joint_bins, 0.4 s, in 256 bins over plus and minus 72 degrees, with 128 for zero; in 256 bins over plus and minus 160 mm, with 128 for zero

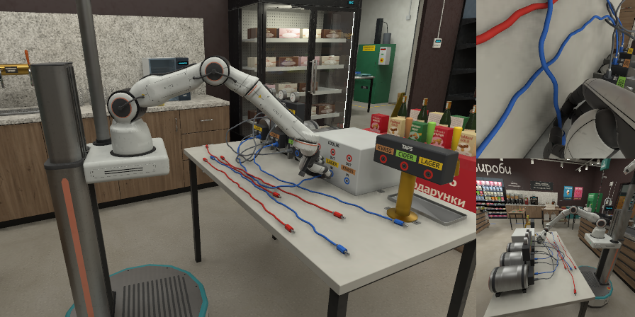R joints 21 64 69 -96 -56 -1, 848 -131 838, 80 -4 -60, -17 94 -29, 0, tips 28 62 149, 27 82 154, 9 62 92, -14 58 81, -31 58 74. Torso joints 591. Base. Camera 109 -1267 1362, 27 91 -32, 96 -29 -1

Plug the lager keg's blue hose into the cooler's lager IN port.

129 125 134 130 128 124 0 128 128 128 128 128 128 128 129 127 128 129 128 128 129 128 128 128 128 128
